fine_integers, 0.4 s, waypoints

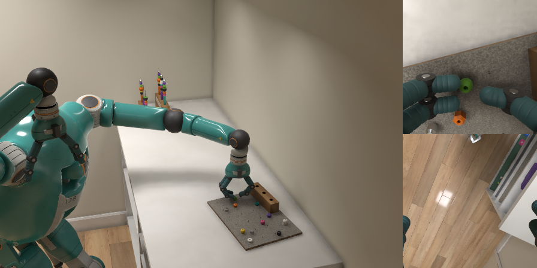R 278 -284 1166, -1 0 -100, 47 88 0, 126, tips 0 -75 146, 12 74 147, -12 74 147. L 661 234 825, -1 0 -100, 92 39 -1, 18, tips 0 18 130, 12 -17 130, -12 -17 131. Base. Camera 961 -1198 1772, -26 86 -43, 96 29 0
27820,-28412,116615,-7615,-30410,16,12610,0,-7489,14558,1151,7365,14673,-1152,7365,14673,66114,23380,82512,-17297,-26111,146,1792,0,1810,12983,1152,-1686,13046,-1151,-1698,13059,0,0,0

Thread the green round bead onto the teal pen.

27831,-28404,116614,-7614,-30410,18,12610,0,-7487,14560,1152,7360,14675,-1151,7360,14675,65958,23372,80791,-17292,-26110,146,1778,0,1804,12992,1151,-1660,13033,-1151,-1672,13046,12,-15,0
